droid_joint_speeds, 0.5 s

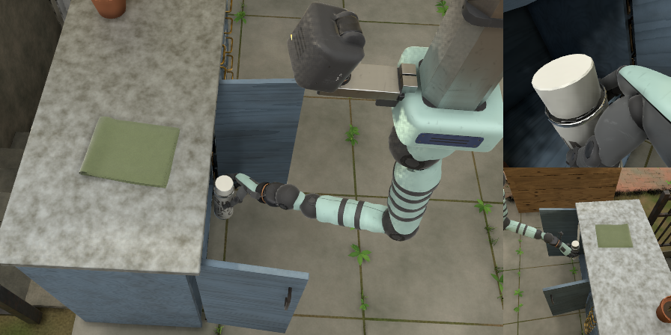R joints 16 -17 98 6 -21 66, 430 -115 667, 73 29 -62, 36 -93 0, 56, tips 14 10 124, 23 79 125, 5 82 125, -14 80 122, -34 75 109. Torso joints 197. Base. Camera 321 568 2102, 2 -48 -87, -100 -8 3

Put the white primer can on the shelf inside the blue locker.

[-0.17, 0.62, -0.83, 0.17, 0.20, 0.07, 0.58, 0.000, 0.000, 0.000, 0.000, 0.000, 0.000, 0.000, 0.000, 0.000, 0.000, 0.000, 0.000, 0.000, 0.000, 0.000, 0.000, 0.000, 0.000, 0.000]
